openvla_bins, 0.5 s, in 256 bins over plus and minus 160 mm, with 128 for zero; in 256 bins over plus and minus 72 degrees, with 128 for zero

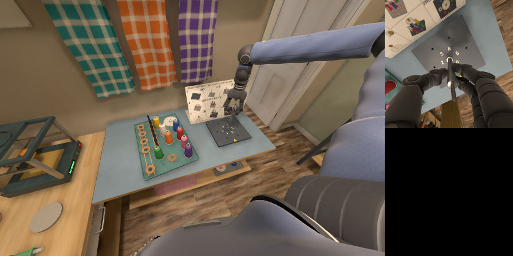R 271 -111 875, 0 68 73, 95 22 -22, 3, tips 0 -13 176, 15 14 177, -15 12 177. Base. Camera 764, 0 -68 -73

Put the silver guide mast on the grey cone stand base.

126 134 133 128 128 128 0 128 128 128 128 128 128 128 128 128 128 128 128
